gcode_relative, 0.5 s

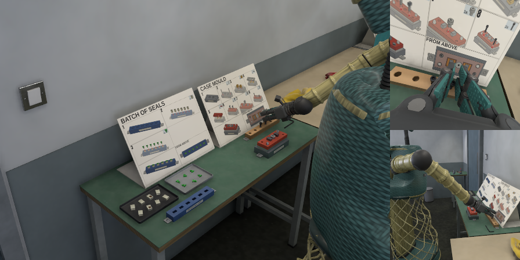R 857 -204 71, 79 29 -54, 35 -94 0, 11. Base. Camera -655 904 1058, 78 -37 -50, -43 -90 0

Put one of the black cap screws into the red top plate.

G91 G1 X-18.3 Y2.1 Z48.0 A0.0 B0.0 C0.0 S0.0
